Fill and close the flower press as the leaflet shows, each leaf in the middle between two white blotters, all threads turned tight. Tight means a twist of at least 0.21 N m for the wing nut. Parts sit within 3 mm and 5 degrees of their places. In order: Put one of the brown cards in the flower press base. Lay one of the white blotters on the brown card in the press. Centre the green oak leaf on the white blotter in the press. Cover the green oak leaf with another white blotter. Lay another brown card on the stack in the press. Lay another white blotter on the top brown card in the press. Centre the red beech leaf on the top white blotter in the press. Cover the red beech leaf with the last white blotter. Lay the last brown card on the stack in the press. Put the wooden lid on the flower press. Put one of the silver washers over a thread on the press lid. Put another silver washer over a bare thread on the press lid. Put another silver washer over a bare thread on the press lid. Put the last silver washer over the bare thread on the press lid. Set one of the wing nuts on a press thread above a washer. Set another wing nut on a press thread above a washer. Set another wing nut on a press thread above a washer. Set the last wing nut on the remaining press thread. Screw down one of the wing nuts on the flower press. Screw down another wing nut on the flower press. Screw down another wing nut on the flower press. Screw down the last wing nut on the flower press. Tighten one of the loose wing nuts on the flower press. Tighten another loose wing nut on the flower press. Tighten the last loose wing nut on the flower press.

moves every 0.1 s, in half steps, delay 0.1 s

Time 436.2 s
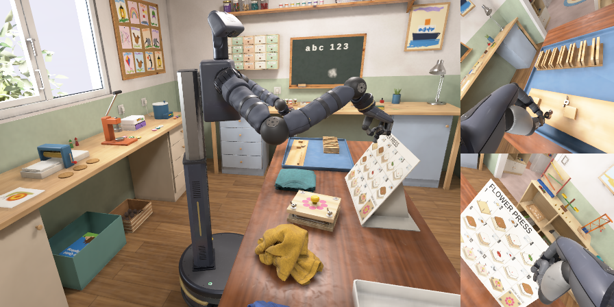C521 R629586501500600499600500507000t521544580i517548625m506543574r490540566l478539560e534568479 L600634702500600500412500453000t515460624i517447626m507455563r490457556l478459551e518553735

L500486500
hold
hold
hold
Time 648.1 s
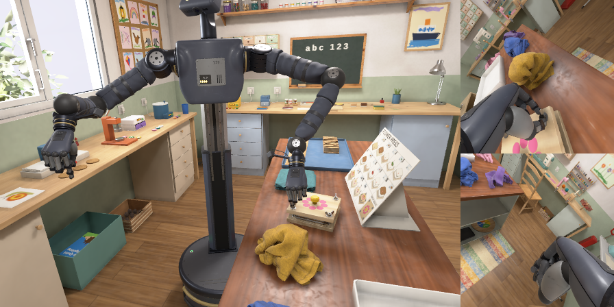C521 R375587451499600500506500400000t521544580i517548625m506543574r490540566l478539560e356554551 L553642489509600497532500595003t516466624i516442625m506456567r490459559l478459554e602536545

L502502500500500500500t498491498i501507498m500500498r500499498
L500504500500504500500t498490497i501509497m500500497l500499498
L500504498500520498500t498490497i502510497r500499498
L500504500499536494500r500499498
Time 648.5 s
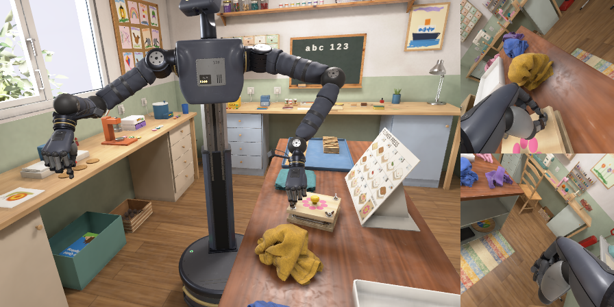C521 R375586451499600500506500400000t521544580i517548625m506543574r490540566l478539560e356554551 L553642489509600497533500594001t516465624i516442625m507455565r490458558l478459553e602536545

L500504500497546494500i502509497l500500499
L500504500496544496500t499492497i501507497m500499499
L502504500498528498500t498494498i500505498
hold
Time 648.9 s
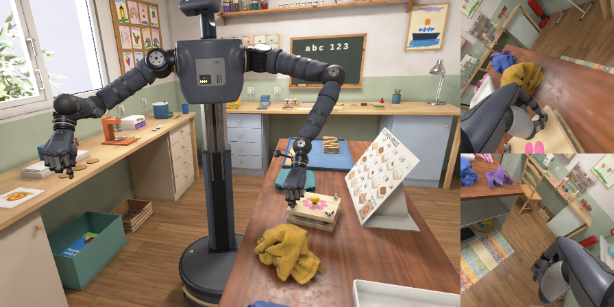C521 R375587451499600500506500400000t521544580i517548625m506543574r490540566l478539560e356554551 L553642489511599492559500581001t516465624i516443625m507455563r490457556l478459551e602534544

L500504498500502500500t498492498i501507498
Lt498491497i501508497
L500504498500504500500
L502504500498520498500i501507498
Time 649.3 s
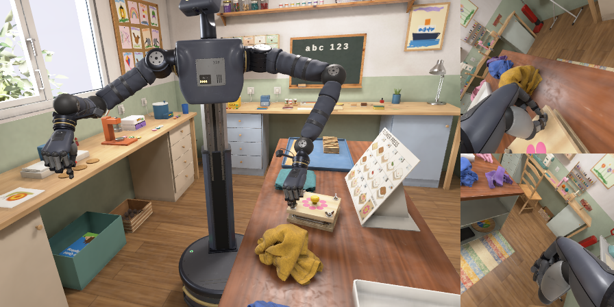C521 R375587451499600500506500400000t521544580i517548625m506543574r490540566l478539560e356554551 L553642489511599491563500578001t516465624i516443625m507455563r490457556l478459551e602533544

L500504500496538498500
L500504500496546498500
L502504500498544498500
L502504498498528500500
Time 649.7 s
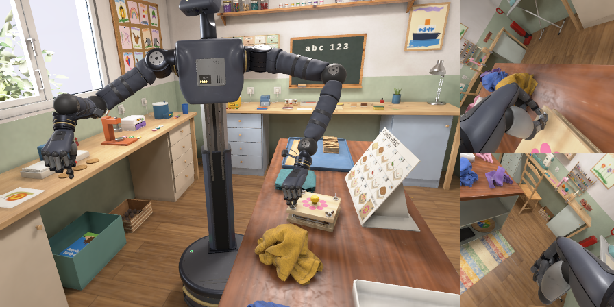C521 R375586451499600500506500400000t521544580i517548625m506543574r490540566l478539560e356554551 L553642489511599487579500562001t516465624i516443625m507455563r490457556l478459551e602533544

L500504498t498493498
L500504498500502500500i501506498
hold
Lt497493498
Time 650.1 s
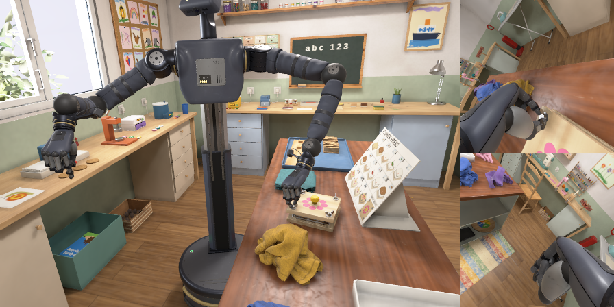C521 R375586451499600500506500400000t521544580i517548625m506543574r490540566l478539560e356554551 L553642489509598485586500551002t517465624i516443625m507455563r490457556l478459551e602532543

L500504498500502500500t497494498
L500504498500520500500i501505498
L502504500498538500500
L502504500498546500500
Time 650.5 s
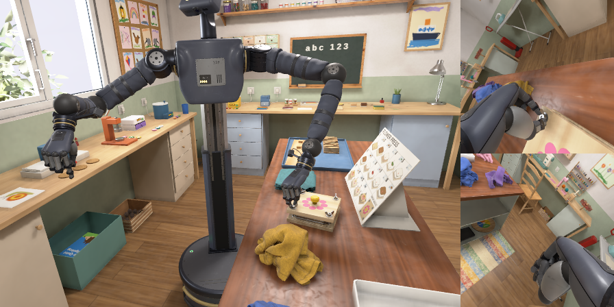C521 R375586451499600500506500400000t521544580i517548625m506543574r490540566l478539560e356554551 L553642489509598484589500547002t516465624i516443625m507455563r490457556l478459551e602532542

L502504498498544500500t497491497i501508498
L500504498500528500500t497489497i502509497
L500504498500512500500i502510497
Lt497490497i502509497
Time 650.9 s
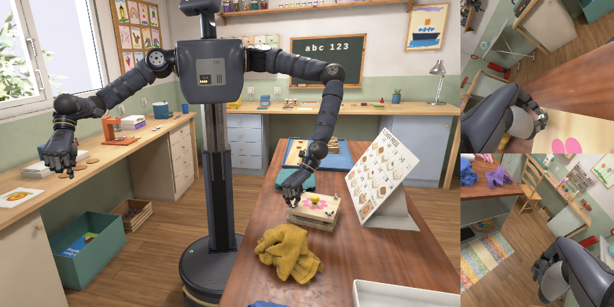C521 R375586451499600500506500400000t521544580i517548625m506543574r490540566l478539560e356554551 L553642489504598481598500520001t517465624i516443625m507455563r490457556l478459551e600532541

Lt496491497i501508497
L500504498500502500500t496493498i501506498
L500504498500520500500t496494498i501505498
L500504498502538500500e491506491
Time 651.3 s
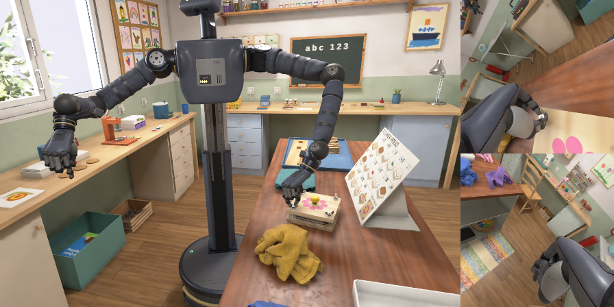C521 R375586451499600500506500400000t521544580i517548625m506543574r490540566l478539560e356554551 L553642489504598481599500517001t517465624i516442625m507455563r490457556l478459551e600532540

L500504498502546500500t496494498m500501501
L502504498502544500500
L500504498502528500500t496492497i501507498
Lt496491497i501508498
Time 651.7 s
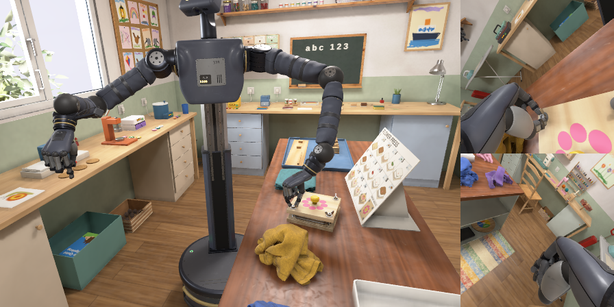C521 R375586451499600500506500400000t521544580i517548625m506543574r490540566l478539560e356554551 L553642489498598482599500486001t517465624i516442625m507456564r490457556l478459551e597534538

Li501509497m500499499
L500504500500502500500
L500504498500506500500t495492497i501508497
L500504498502520500500
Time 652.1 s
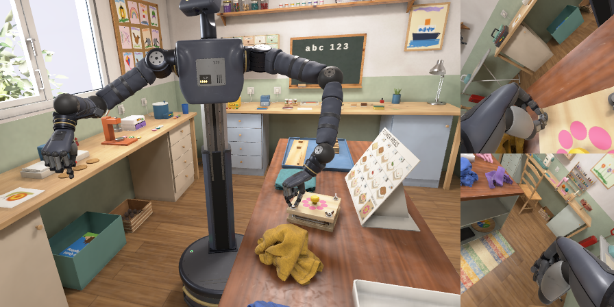C521 R375586451499600500506500400000t521544580i517548625m506543574r490540566l478539560e356554551 L553642489498598482599500484001t517465624i516442625m507455563r490457556l478459551e597535537

L500504498504536500500
L500504498504546498500
L500504498504546498500t495491497i502509497
L500502498504530498500
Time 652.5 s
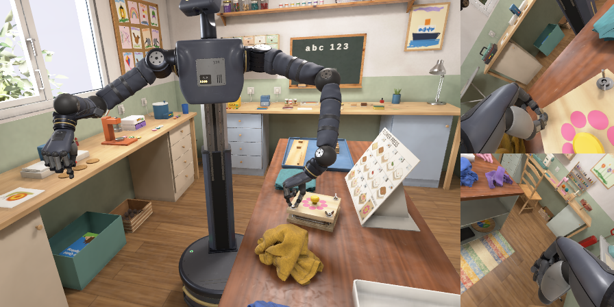C521 R375586451499600500506500400000t521544580i517548625m506543574r490540566l478539560e356554551 L553642489494599485591500459001t517465624i516442625m507455563r490457556l478459551e593536533

Lt495490497i502510497
L500504498500502500500
Lt494491497
L498504500498494500500t495493498i501507498
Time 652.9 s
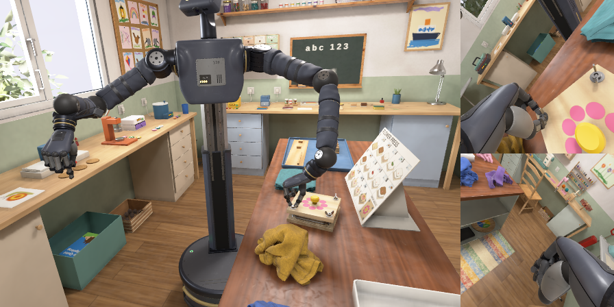C521 R375586451499600500506500400000t521544580i517548625m506543574r490540566l478539560e356554551 L553642489493599487587500451001t517464624i516442625m507455563r490457556l478459551e590537530

L498502500496454502500t498498499i500503499
L498496500494412501500t500501500i500499500
L498488500494390501500t501502500i500497500
L498482500496386502500t501503500i500495500
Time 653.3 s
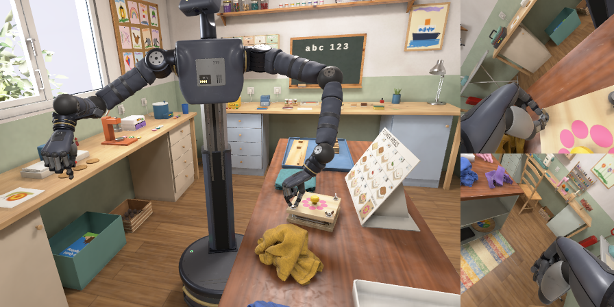C521 R375587451499600500506500400000t521544580i517548625m506543574r490540566l478539560e356554551 L553640488502598482600499503002t517465624i516442625m507455563r490457556l478459551e599533539

L498480500500384502500t499503500i499495500m500501503r500501502l500501502
L498480496504384504500t497500500i499499500m500502512r500503510l501502509
L501490494507386509500t498495499i500505499m500502510r500502509l501502507e507492509
L502500496509386511500t499499500i500502500m499500507r500501506l501501505e511538531
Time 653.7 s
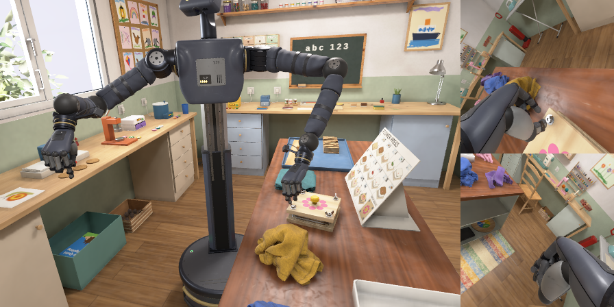C521 R374586451499600500506500400000t521544580i517548625m506543574r490540566l478539560e356554551 L552636488510599488572501570005t515467624i515438625m507457570r490460562l478461557e602527542

L508506503509386515500t500496499i500502499
L512504503506388519500t501492498i501507498m500500498r500500498l500500498
L510504499500388520500t500500501i500500501m500500501r500500501l500500501e488542503
L504504498496386520500t500498499i500503499m500500499r500500499l500500499e479542490
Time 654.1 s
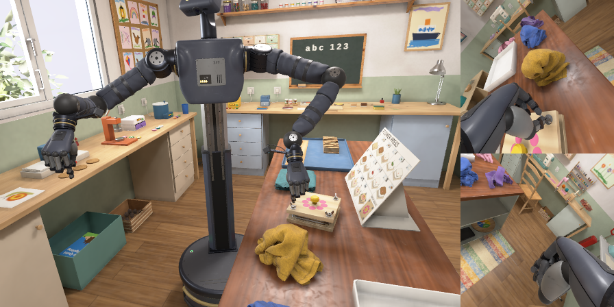C521 R375586451499600500506500400000t521544580i517548625m506543574r490540566l478539560e356554551 L553636489502600500496500600000t516461623i516445623m506457573r490460564l478461558e604536547

L502504500492386517500t499506502i499495502m500500502r500500502l500500501
L502504502488388515500m500500501r500500501e466550483
L502504504487388511500
L500508504489394507500i500499500e451552471
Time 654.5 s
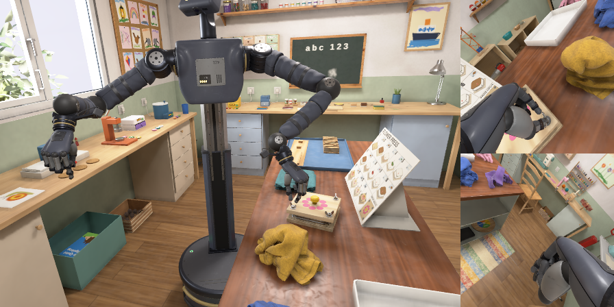C521 R374587450500600500506500400000t521544580i517548625m506543574r490540566l478539560e356554551 L553636488492599490423500564003t515466624i516440626m506457574r490460566l478461559e598546545

L500528502494432503500e458542478
L500542498498474500500
L502534498
L500514500500504500500t500498500i500501500
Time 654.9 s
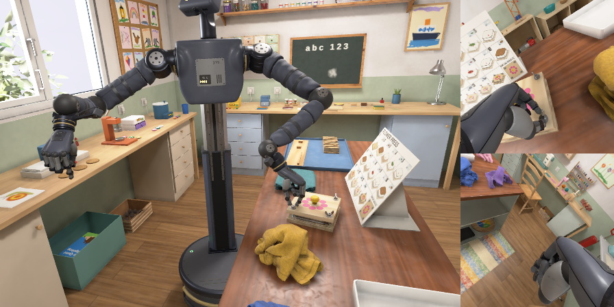C521 R374587450500600500506500400000t521544580i517548625m506543574r490540566l478539560e356554551 L554641489495599484404500528003t515467625i516440625m506457574r490460566l478461559e590555541

L502504500502518500500t501493498i501505498m500500499r500500499
L502504498504532498500t501492498i501506498m500500497r500500497l501500497
L502504498504540498500t500495498i500504499
L502502498504542498500t499494498i500504499m500500497r500500497e522474506
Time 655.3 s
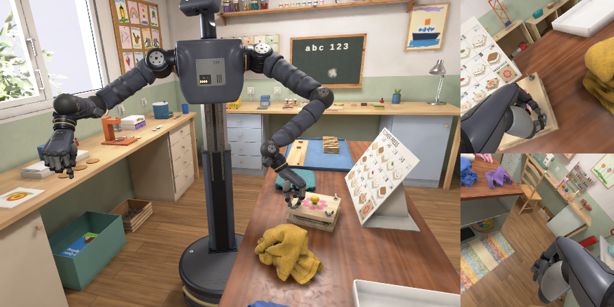C521 R375586451499600500506500400000t521544580i517548625m506543574r490540566l478539560e356554551 L553642489493599487410500543002t516465625i516441625m506456573r490460564l479461557e591554542

L502502496504542496500t498493498i501507498m500500497r500500497l500499498
L502502496504542496500t498492498m500500497r500500497l500499498
L500502496504542496500t498492498m500500497l500499498
L500502496504538496500m500500497r500499498l500499498
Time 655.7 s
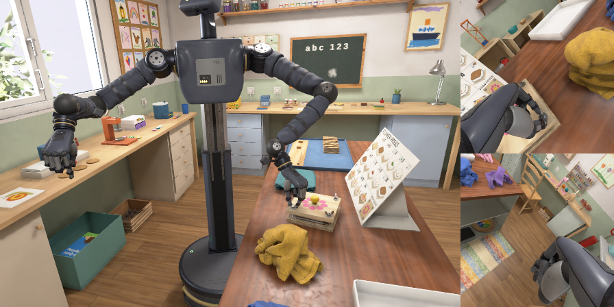C521 R375587451499600500506500400000t521544580i517548625m506543574r490540566l478539560e356554551 L554642489493599492427500568002t518465625i516441625m506456569r490460561l479460555e595550544

L500504498502524498500m500500497
hold
Lm500500498r500499499
Li501506498
L500502498500504500500t496493498
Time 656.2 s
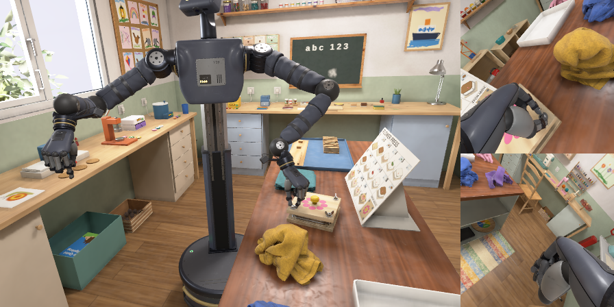C521 R375587451499600500506500400000t521544580i517548625m506543574r490540566l478539560e356554551 L554642489493600495437500578002t519465625i516441625m507456565r490459559l478459553e597548545

L500502496502518498500
L500504496502532496500e510478499
L502504496503540494500
L502502498503540494500
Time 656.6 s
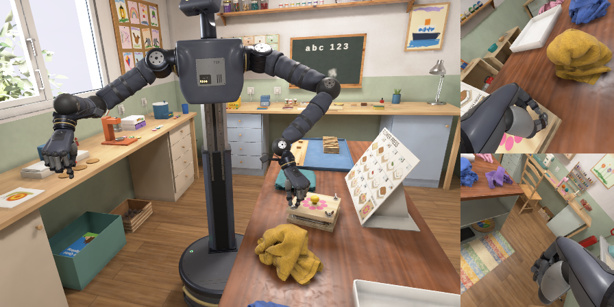C521 R375586451499600500506500400000t521544580i517548625m506543574r490540566l478539560e356554551 L554642489495600497450500587002t519465625i516440625m507456565r490458558l478459553e598546545

L502502498502526496500
Lt496492497i501507498r499499499l500500499
hold
L500504498
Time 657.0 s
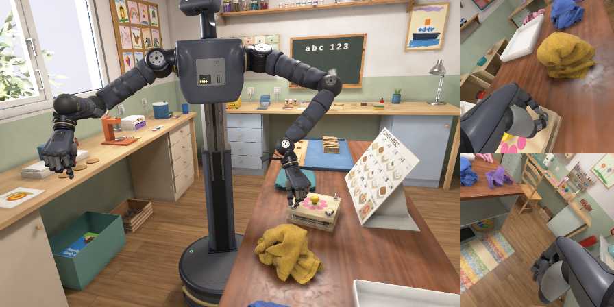C521 R375587451499600500506500400000t521544580i517548625m506543574r490540566l478539560e356554551 L554642489497600499464500593002t521465624i516441625m507456565r490458558l478459552e600543546

L500504498500502500500
L500502498502516498500t495492498m500500501r500500501l501500501
L500502496502528496500
L500504496501534494500r500501501
L500504498501534494500m500500501l500500501
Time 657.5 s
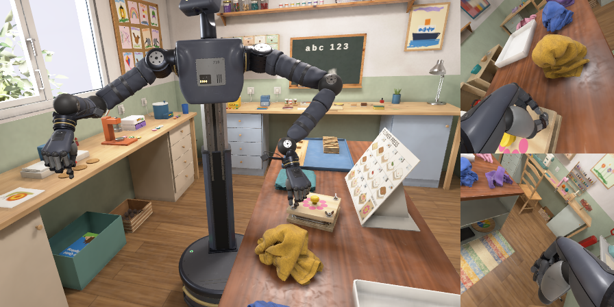C521 R375587451499600500506500400000t521544580i517548625m506543574r490540566l478539560e356554551 L554642489499600500476500597003t521466625i516441625m507456566r490458559l479459553e600542546

L500502498500524496500
hold
hold
L500504498500512498500l501500500e501488494
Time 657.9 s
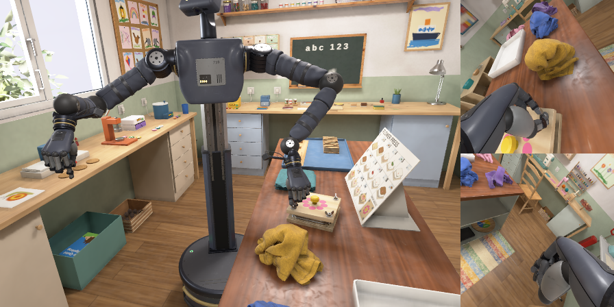C521 R375587451499600500506500400000t521544580i517548625m506543574r490540566l478539560e356554551 L554642488502600500489500599002t522466625i516441625m507456566r490458559l478459554e601541546

L500504496500524496500
L500504496501530494500m500500499l501500499
L500504496500528496500r500499499
L502504498500518498500
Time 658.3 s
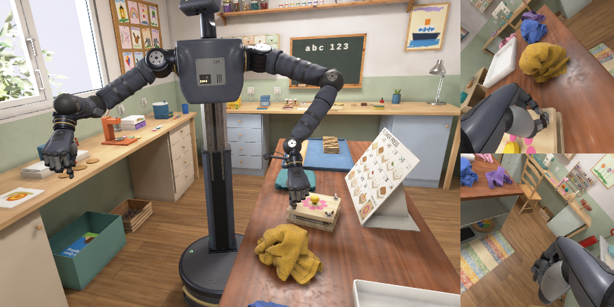C521 R375586451499600500506500400000t521544580i517548625m506543574r490540566l478539560e356553551 L554642488505600500505500600002t522466625i516441625m507456566r490458559l479459553e601539546

L502504498
hold
hold
L500504498500512498500
L500504496500522496500
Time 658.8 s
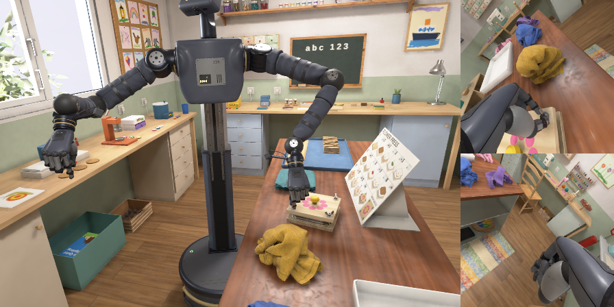C521 R375587451499600500506500400000t521544580i517548625m506543574r490540566l478539560e356553551 L554642488505600499510500599002t523466625i516441625m507456565r490458558l479459553e602538546

L500504496500528496500
L500504498498526496500
L500504498498516496500
Lm500499499r500500499
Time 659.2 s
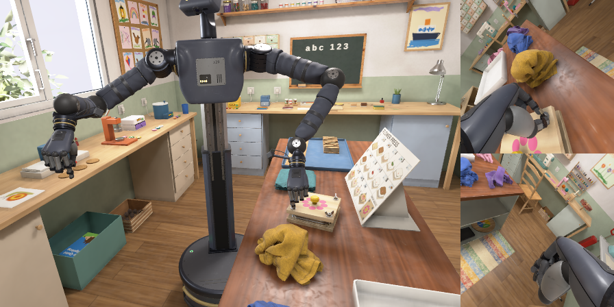C521 R375586451499600500506500400000t521544580i517548625m506543574r490540566l478539560e356553551 L554642488508600498527500596002t523466625i516441625m507456565r490458558l479459553e602537545

L502504498500502500500
hold
hold
L500504498500512498500
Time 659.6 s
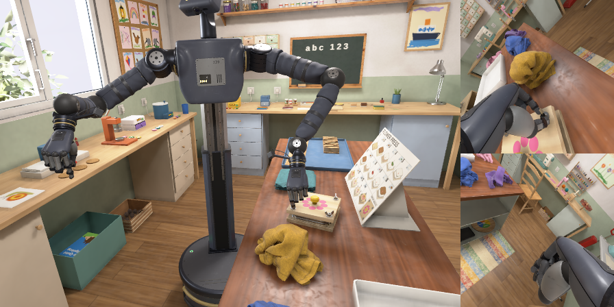C521 R375586451499600500506500400000t521544580i517548625m506543574r490540566l478539560e356553551 L554642488509600497529500596003t523466625i516441625m507455565r490458558l479459553e602537545

L500504498498524496500
L500504498498530496500
L500504498498528496500
L500504498498518498500
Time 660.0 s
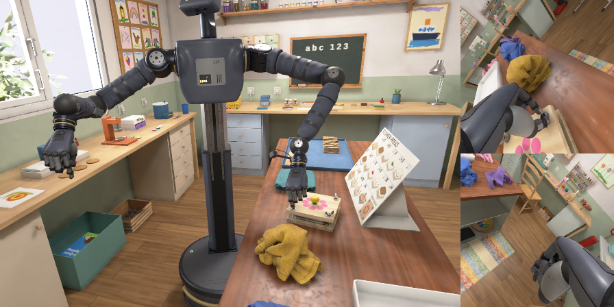C521 R375586451499600500506500400000t521544580i517548625m506543574r490540566l478539560e356553551 L554642488510599496542500591003t524466625i516441625m507455565r490458558l479459553e602535545

hold
hold
L500504498500520498500
L500504498498534496500
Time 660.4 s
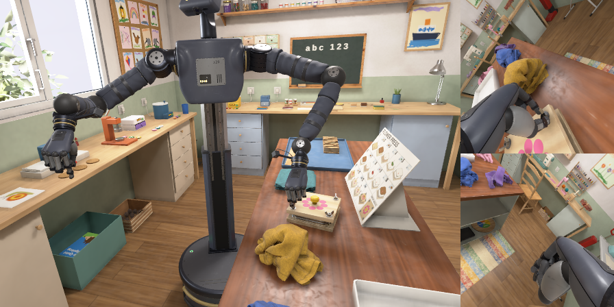C521 R375586451499600500506500400000t521544580i517548625m506543574r490540566l478539560e356553551 L554642488511599494548500588003t524466625i516441625m507455565r490458558l479459553e602535545

L500504498498526498500
hold
L500504498500504500500
hold
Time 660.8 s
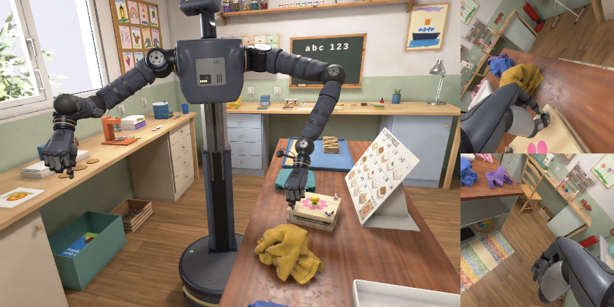C521 R375586451499600500506500400000t521544580i517548625m506543574r490540566l478539560e356553551 L554642488511599492562500579002t525465625i516442625m507455565r490458558l479459553e602534544

L500504498500504500500
L500504498498520498500
L500504498496534496500
L500504500498528498500i501504499
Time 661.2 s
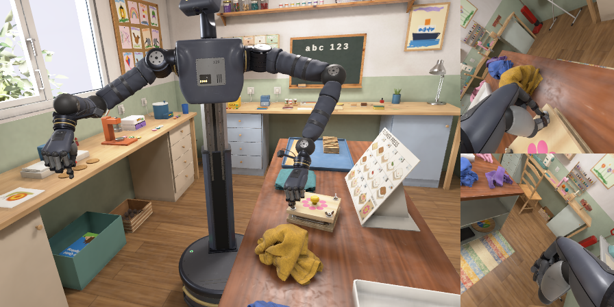C521 R375586451499600500506500400000t521544580i517548625m506543574r490540566l478539560e356553551 L554642488511599490566500575000t525464624i516443625m507455564r490458558l479459553e602533544

hold
hold
L498504500
L498504500498504500500t490495499i501504499m500500501
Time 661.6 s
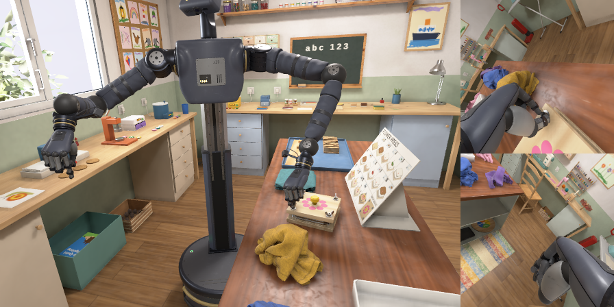C521 R375587451499600500506500400000t521544580i517548625m506543574r490540566l478539560e356553551 L554642488511599488574500567000t526464624i516442625m507455564r490458558l479459553e602533544

L498504500498518500500r500500501
L498504498498532498500l500500501
L498504498498526498500t490496499m500501501
Li500503499m500501502r500500501l500500501
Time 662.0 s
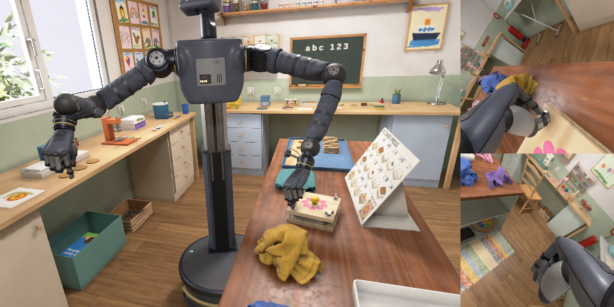C521 R375586451499600500506500400000t521544580i517548625m506543574r490540566l478539560e356553551 L554642488510599486581500558000t526464624i516442625m507455565r490458558l479459553e602532543

Lt489497499m500501503r500501502l501501501
Li500502499l501501502
L498504500500504500500m500500502r500501502
L498504500500518500500i501503499
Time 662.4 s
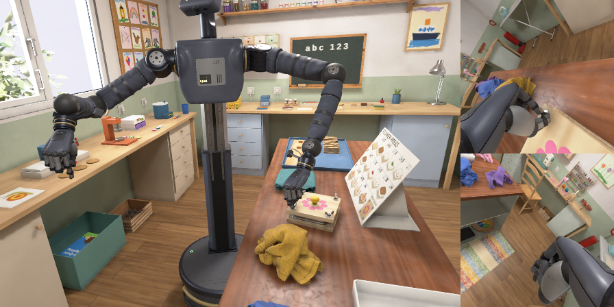C521 R375586451499600500506500400000t521544580i517548625m506543574r490540566l478539560e356553551 L554642487510598485584500555000t527464624i516441625m507457568r490459560l479460555e602532543

L498504500498532500500t489494499i501506499r500499500
L498504500498526500500t489493498i501507498m500499498r500499498l500499498
Li501507498m500500497r500500497
Lt489494498i501506498r500500497
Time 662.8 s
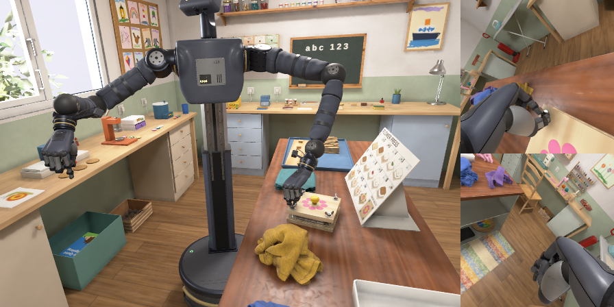C521 R375587451499600500506500400000t521544580i517548625m506543574r490540566l478539560e356553551 L554642487508598483591500542000t527464624i516442625m507456568r490458561l479460555e601532542

Lt489496499i501504499m500500499
L498504500500504500500i501503499r499500500
L498504500500518500500t489496499m499500501r500500501l500500501
L498504500498530498500r500500502e496504496
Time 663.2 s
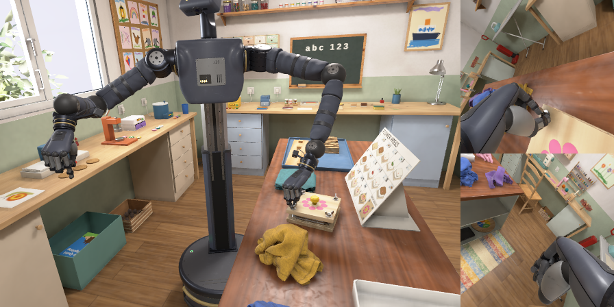C521 R375586451499600500506500400000t521544580i517548625m506543574r490540566l478539560e356553551 L554642487507598483592500540000t527464624i516442625m507456566r490459558l478459553e601532542

L498504500498524498500m500500501
L500506500500512500500
Lt488495499i501505499
Lr500500499
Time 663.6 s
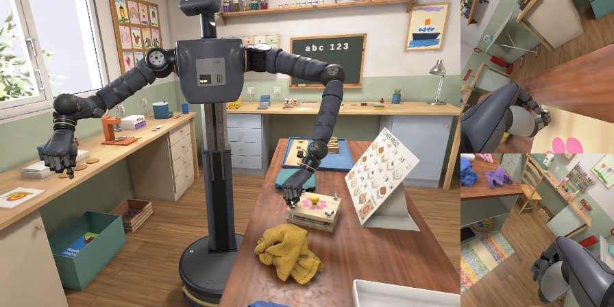C521 R375586451499600500506500400000t521544580i517548625m506543574r490540566l478539560e356553551 L554642487505598482596500528000t528464624i516442625m507456567r490459560l478459554e601533542

L498504500500504500500m500500499l501500499
L498504500500518500500
L500506500500532500500t488496499i501503499
L500506500500526500500t488497499m500500501r500500501l500500501
Lt487498500i500502500m500500502r500500502l500501502
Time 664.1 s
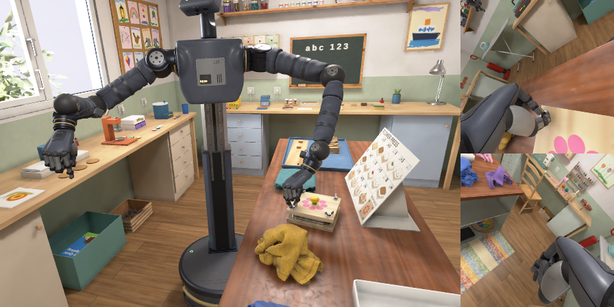C521 R375586451499600500506500400000t521544580i517548625m506543574r490540566l478539560e356553551 L553642487503598481598500517000t528464624i516442625m507456566r490459559l479459554e600534541

Lm500500503r500500503l500501502
Lt488498499
L500506500500506500500t488499499l501500501
L498506498500520500500m499500501r500501501
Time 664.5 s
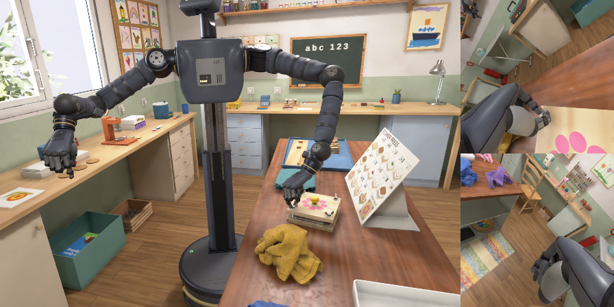C521 R375586451499600500506500400000t521544580i517548625m506543574r490540566l478539560e356553551 L553642487502598481599500513000t528464624i516441626m507456569r490459562l478460556e599534540

L498506500500530498500m499500502l500500501
L500504500500524498500t487499500i500502499r500501501l500500501
L500504500500512500500l500500501
Lt487498500
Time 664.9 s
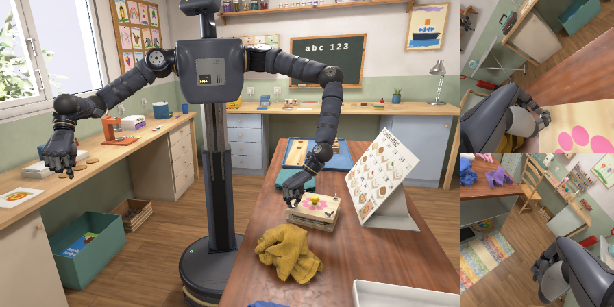C521 R375587451499600500506500400000t521544580i517548625m506543574r490540566l478539560e356553551 L553642487500598482600500499001t528464624i516442626m506456571r490460563l479460557e598534538

Lt487496500i500504499m500500499
L500506500500504500500t488495499i501505498m500500498r500499498l500500499
L500506500500518500500m500500497l500499498
L500504500500532498500t487497499i501504499
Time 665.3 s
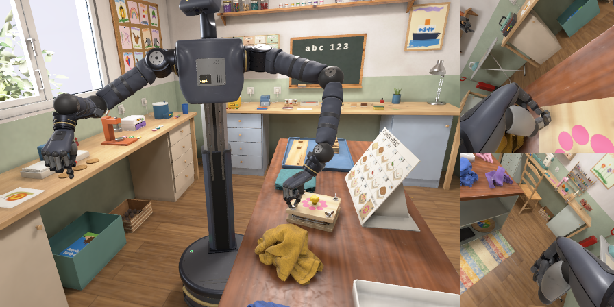C521 R375586451499600500506500400000t521544580i517548625m506543574r490540566l478539560e356553551 L553642487499598482600500497000t529464624i516442625m506456570r490459562l478460557e598535538

L500504500502526498500
Lt487495499i501506499r499500499
L500504500500504500500t487496499m500500499l501500499
Li501505499
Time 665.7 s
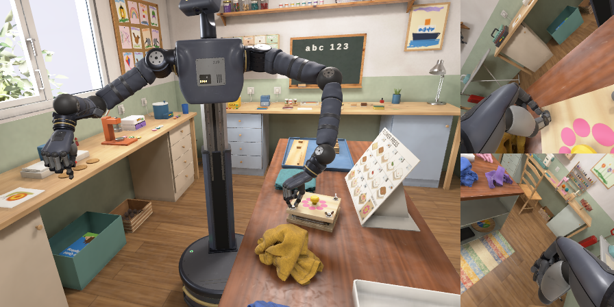C521 R375587450499600500506500400000t521544580i517548625m506543574r490540566l478539560e356553551 L553642487498598483599500484000t529463624i516442626m506456569r490459561l478459555e596535536

L500506500500506500500t486498500i500503499
L500506500500520500500t486498500i500502499m500501501r500500501l500501501
L500504500502532500500t486499500m500501502
L500504500502526498500m500500503r500500502l500501502
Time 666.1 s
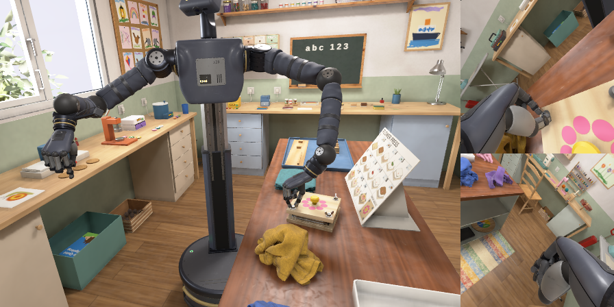C521 R375586451499600500506500400000t521544580i517548625m506543574r490540566l478539560e356553551 L553642487496598483597500476000t529464624i516441626m506456569r490459561l478460555e595536535

Li500502499m500500502r500500502
Lm500500502l501500502
Li500503499m500500501l501500501
L502506502500502500500t485497500i501505499m500500499r500500499l500500499
